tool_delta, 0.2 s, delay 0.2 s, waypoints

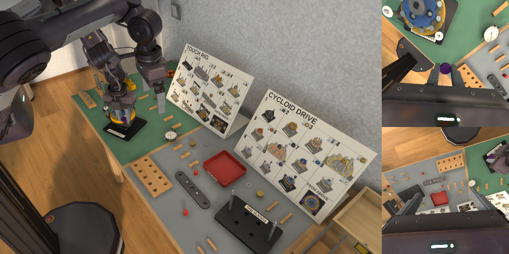R -109 469 628, 0 100 0, -45 0 89, 110. L -265 703 806, 0 100 0, 98 0 -17, 24. Base. Camera 869, 0 68 73, 100 0 0

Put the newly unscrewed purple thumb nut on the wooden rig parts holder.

R500501500500500500500 L487504510500499548476 B500500500
